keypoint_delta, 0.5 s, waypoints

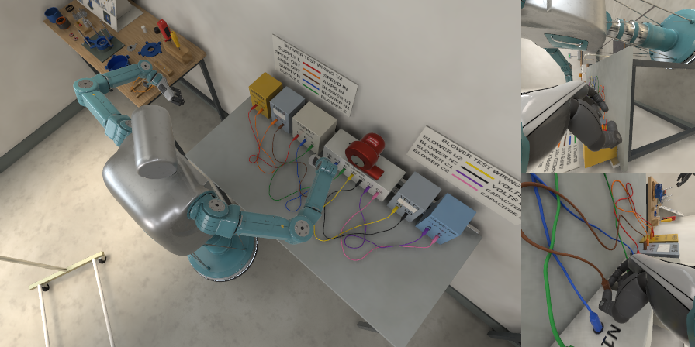R 157 1310 633, 51 80 32, -74 22 63, 1, tips 16 38 106, 18 62 108, 7 45 62. L -519 1218 986, 59 77 24, -37 0 93, 13, tips 17 -27 107, 17 -67 108, 6 -44 74. Base. Camera 1358, -10 91 41, 99 11 0

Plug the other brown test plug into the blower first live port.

R504496503498502494505500489t502516489i503484490m500500500 L500500500499500504502500495t500500500i500500500m500500500 B500500500
